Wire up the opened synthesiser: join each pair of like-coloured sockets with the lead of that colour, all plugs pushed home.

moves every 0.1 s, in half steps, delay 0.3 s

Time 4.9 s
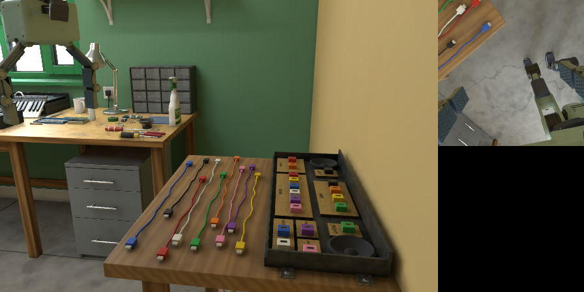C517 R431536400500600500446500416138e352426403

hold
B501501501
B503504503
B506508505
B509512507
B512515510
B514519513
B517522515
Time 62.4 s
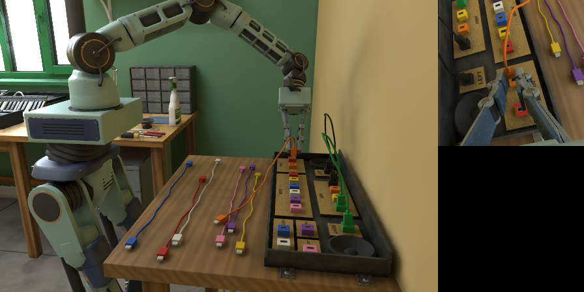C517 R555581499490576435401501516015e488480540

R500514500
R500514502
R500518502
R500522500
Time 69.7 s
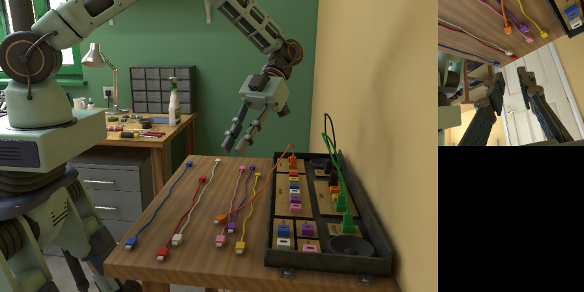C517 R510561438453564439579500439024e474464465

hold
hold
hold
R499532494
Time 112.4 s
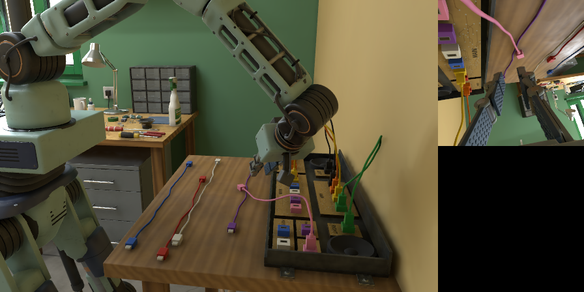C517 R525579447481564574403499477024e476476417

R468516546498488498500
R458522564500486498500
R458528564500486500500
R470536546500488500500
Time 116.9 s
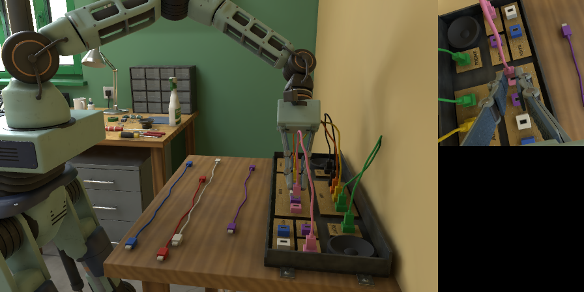C517 R543579431491582443401501516015e474479486

R501522504496500501500
R501524504
R502518502
R500514500
R500514500
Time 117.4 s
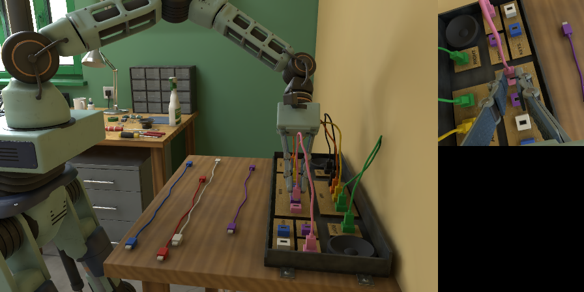C517 R543582431491581442401500516015e475481486

R500514500
R500518500
R500522500
R500528500
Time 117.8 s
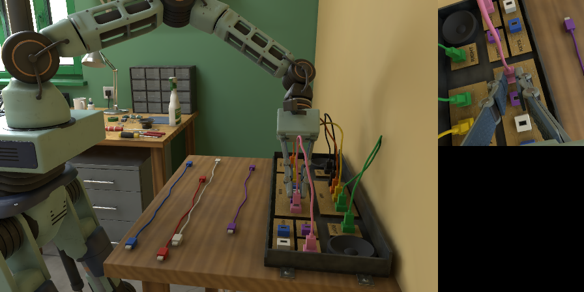C517 R543585431491581441401501516015e475483487

R500530500
R500526500
R500528498
hold
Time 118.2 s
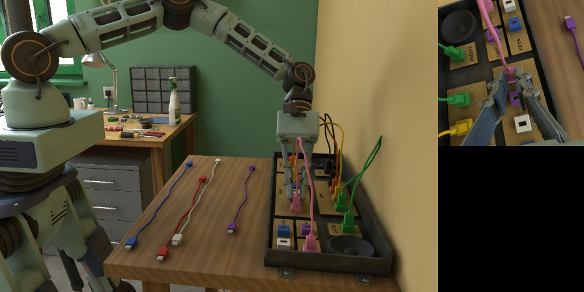C517 R543586431491580441401501516015e476485487

hold
R500520498
R500514498
R500508498
R500502498504500501510
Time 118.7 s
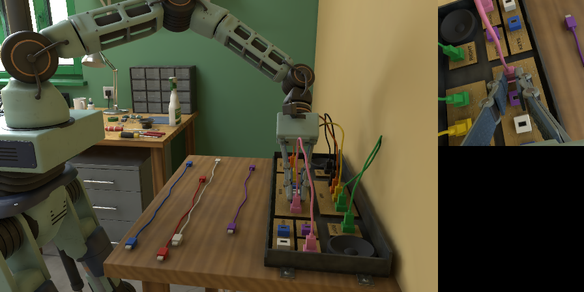C517 R543587431491579440401501516015e476486488

R500502498502500502509
hold
hold
R500496502502500498500
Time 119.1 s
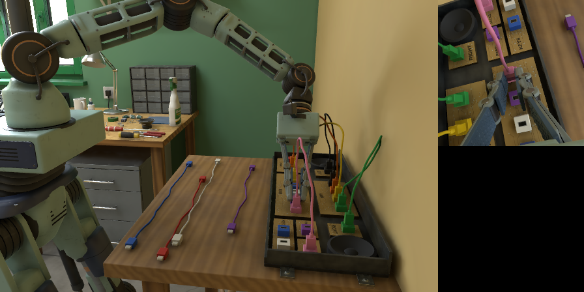C517 R543586431491580441401501516015e476485487

R499484504499498496500
R499470508499496492500
R500460512498494488500
R496460513498492484500
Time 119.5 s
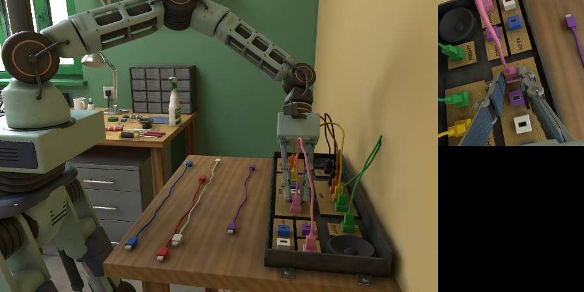C517 R543587431491581442401501516024e476485487

R488460516498482472500
R476460519497472464500
R452464520498468470500
R434474520500468482500
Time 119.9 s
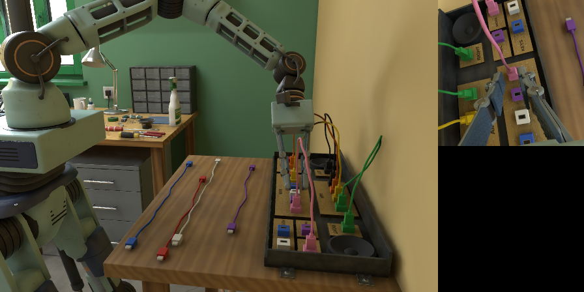C517 R543579433500580441401509512024e470476491

R421484516497468494500
R419488512493464509500
R434490506482454531500
R459492497472446550500
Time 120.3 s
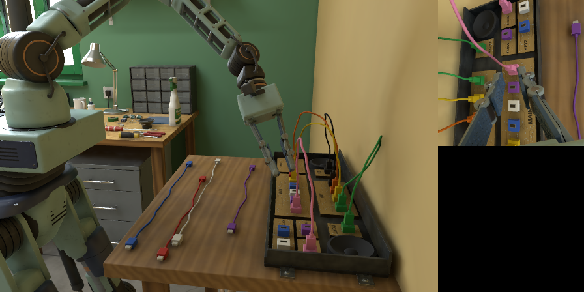C517 R534571438531577444405530490024e450461502

R479494491467444561500
R486494488466442565500
R486494488468442567500
R489494489472444566500
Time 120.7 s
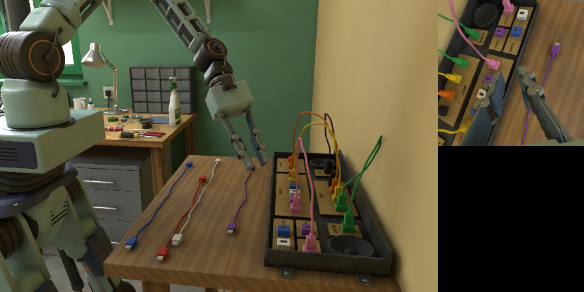C517 R520569439534577446411509456024e439452501

R489494489474444568500
R488494487476444568500
R486494488481444571500
R487494490483446573500
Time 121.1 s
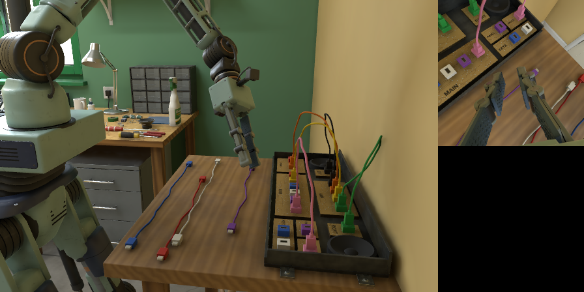C517 R517568437520577440446457427024e445449492

R489494489487446572500
R489496489489446572500
R486498488491448574500
R486502488493448575500
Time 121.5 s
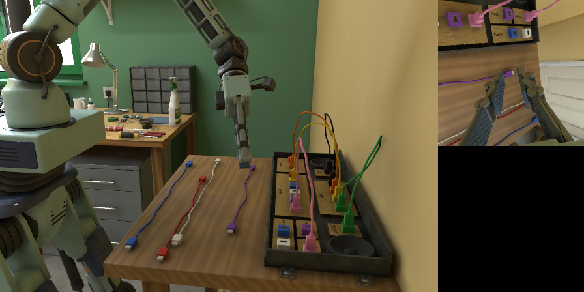C517 R514567434506574433508433426024e451449484

R488520485497448575500
R490540483499450573500
R491562479500456563500
R493576479502464548500
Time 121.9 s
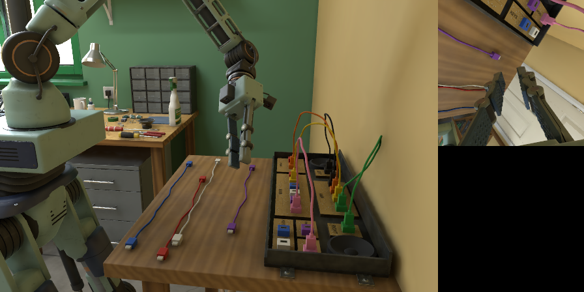C517 R511566432493569428569451446024e458451479

R496570482502474532500
R496556486503482520500
R499530494503490510500
hold
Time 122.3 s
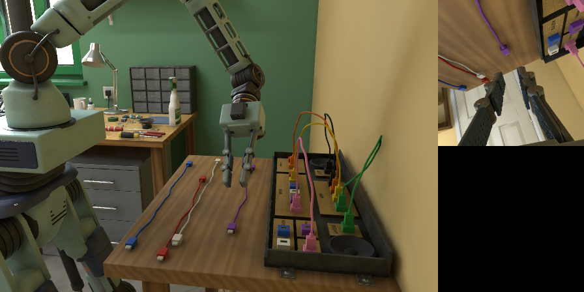C517 R509578428485564425596491473024e468461476

hold
hold
hold
hold
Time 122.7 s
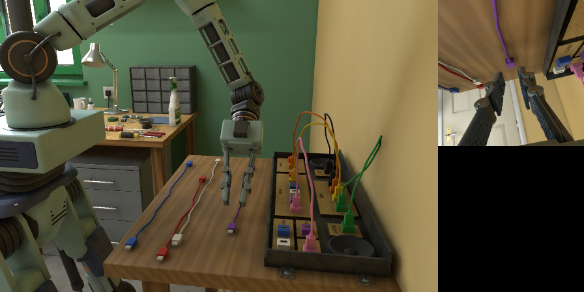C517 R509586426485564424598501482024e472466476

R498516484500502498500
R494530469
R494532465500502500500
R495526474500502500500
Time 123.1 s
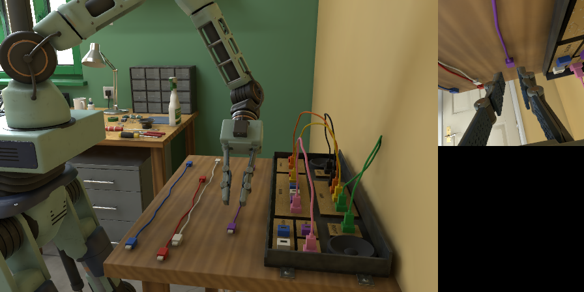C517 R509586426486564425598501482024e472466476

R495522478
R497520480
R498512488
R500502498500500500476
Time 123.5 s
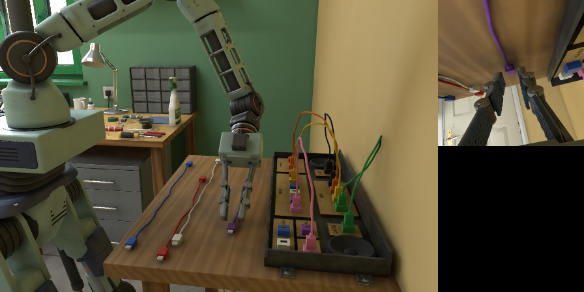C517 R507592419484564425598500480024e475470474

hold
R500500500
hold
hold
